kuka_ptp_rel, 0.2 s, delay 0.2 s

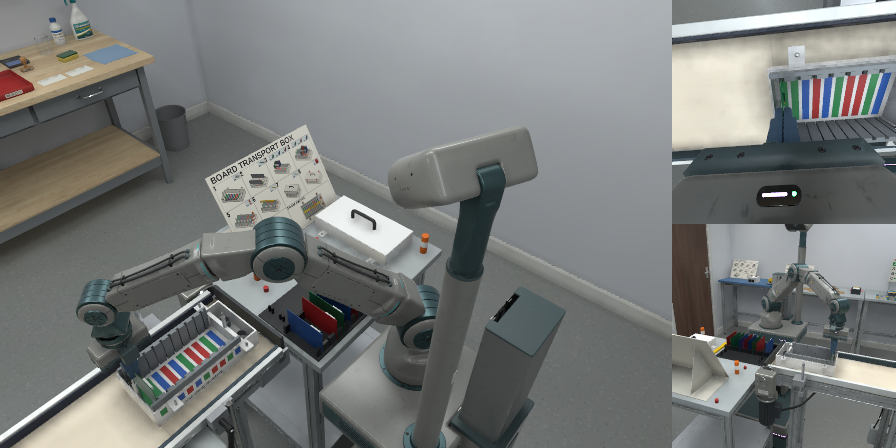R joints -51 45 -1 67 1 68 48, 461 489 153, 0 0 -100, 3 -100 0, 1. Torso joints 562. Base. Camera -283 635 1090, 52 -56 -65, -73 -68 -1

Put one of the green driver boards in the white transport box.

PTP_REL {A1 0.00, A2 0.39, A3 0.01, A4 0.54, A5 0.00, A6 -0.93, A7 0.00}
GRIP(0.1)
